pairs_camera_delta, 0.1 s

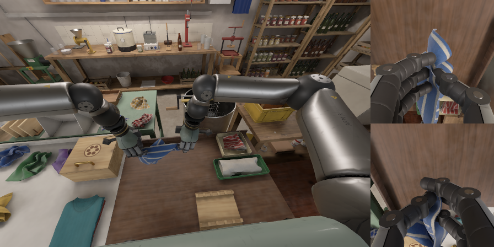R -6 107 582, -21 69 70, 11 72 -68, 0, tips 0 -3 145, 23 -5 143, 0 14 149, -23 -4 143. L -202 124 563, 21 66 72, -10 -72 68, 0, tips 0 8 144, 23 -5 145, 0 -10 147, -23 -6 146. Base. Camera 779, 0 -69 -73

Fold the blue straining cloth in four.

R: position x=+1 y=+1 z=+0 rotation rx=-0.1 ry=+0.3 rz=-0.3 thumb thumb_x=+0 thumb_y=+16 thumb_z=-9 index index_x=+0 index_y=+0 index_z=+0 middle middle_x=+0 middle_y=-18 middle_z=-7 ring ring_x=+0 ring_y=+0 ring_z=+0 | L: position x=+0 y=+0 z=+0 grip=-1 thumb thumb_x=+0 thumb_y=-2 thumb_z=-1 index index_x=+0 index_y=+1 index_z=+0 middle middle_x=+0 middle_y=+4 middle_z=-2 ring ring_x=+0 ring_y=+0 ring_z=+0 | base forward=+0 left=+0 turn_left=+0.0
